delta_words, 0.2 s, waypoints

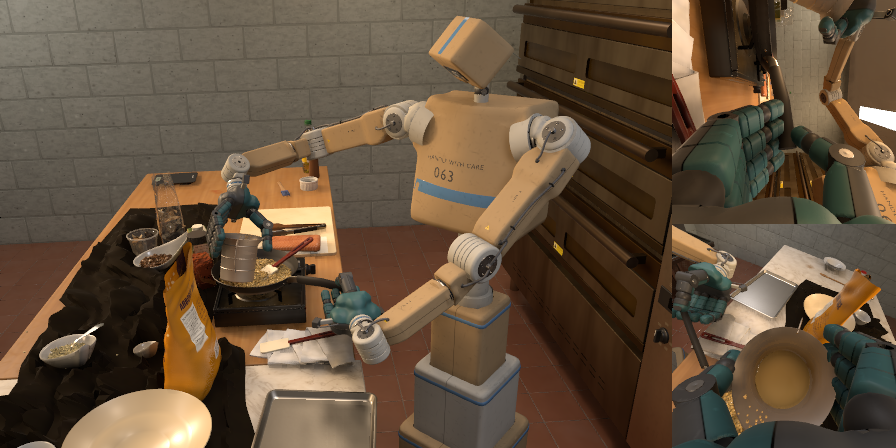R -282 674 1518, 14 55 -82, -93 -22 -31, 113, tips 0 -73 180, 43 65 183, 14 65 183, -14 65 183, -43 65 183. L -7 787 1434, -25 0 97, 1 -100 0, 8, tips 0 23 180, 43 -11 183, 14 -11 183, -14 -11 183, -43 -11 183. Camera 953, -1 38 92, 100 3 0

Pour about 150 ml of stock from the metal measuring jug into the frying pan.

R right 3 up 1 away 2 tipnear 5 ccw 1 tipleft 3 close 15t500522502i500490500m500490501r500490501l500490500 L up 1 tipaway 0 close 8t500489497i500506498m500508497r500508497l500506498
